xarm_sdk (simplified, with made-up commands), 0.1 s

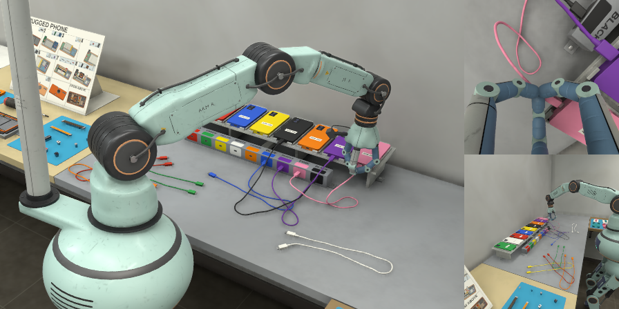R 547 -354 83, -11 3 -99, 99 1 -11, 2, tips 0 -12 132, 7 0 133, -8 -1 133. Base. Camera -861 -740 1019, 74 41 -53, 48 -87 0
arm.set_servo_cartesian([547.2, -353.7, 83.1, -173.7, -1.5, 90.4])
arm.set_gripper_position(11)
arm.move_thumb(0.0, -12.3, 131.6)
arm.move_index(7.0, 0.0, 132.7)
arm.move_middle(-7.5, -0.9, 132.6)
base.move(0.0, 0.0, 0.0)

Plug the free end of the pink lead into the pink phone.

arm.set_servo_cartesian([550.3, -353.6, 84.2, -173.9, -1.4, 90.5])
arm.set_gripper_position(0)
arm.move_thumb(0.0, -10.8, 130.9)
arm.move_index(0.1, 0.2, 128.8)
arm.move_middle(-0.7, 0.1, 128.6)
base.move(0.2, 0.0, 0.0)
